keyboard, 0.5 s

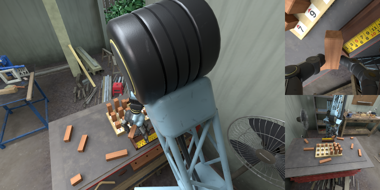R -64 690 450, -16 98 -10, 95 12 -27, 26, tips 0 -26 175, 30 105 171, 0 23 178, -30 105 171. Base. Camera 823, 0 65 76, 100 0 0

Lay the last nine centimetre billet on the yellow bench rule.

> d39 f47 w10 k13 e37 j2 x15 thumb 0 4 -2 index 0 -4 2 middle 0 -6 -4 ring 0 -4 2
